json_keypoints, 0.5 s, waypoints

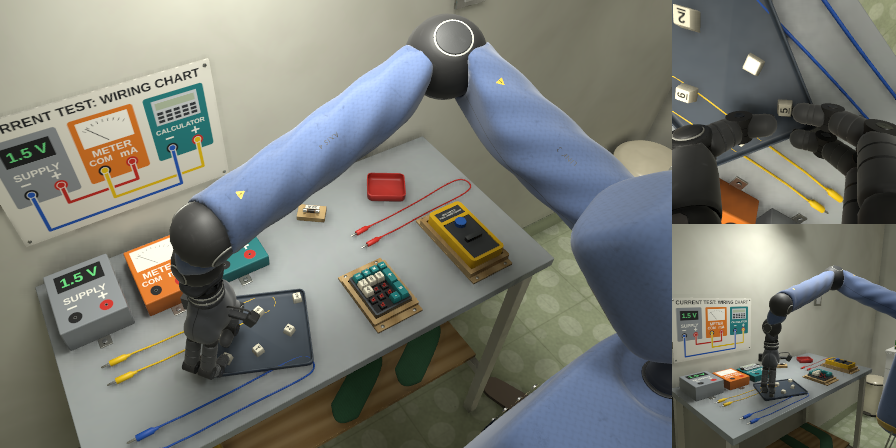R 505 392 29, 0 1 -100, -72 69 0, 14, tips 0 -19 159, 15 18 160, -15 17 160. Camera -62 420 954, 62 -28 -74, -40 -92 1
{"arm": {"points": [504.3, 391.4, 149.0, 517.0, 380.5, 29.0, 492.6, 403.9, 29.0], "thumb": [0.0, -18.8, 158.9], "index": [15.2, 17.7, 159.9], "middle": [-15.2, 17.3, 160.0]}}

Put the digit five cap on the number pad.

{"arm": {"points": [503.1, 391.9, 136.7, 516.0, 380.7, 16.7, 491.2, 404.6, 16.8], "thumb": [0.0, -18.9, 158.9], "index": [15.2, 17.8, 159.8], "middle": [-15.2, 17.5, 160.0]}}
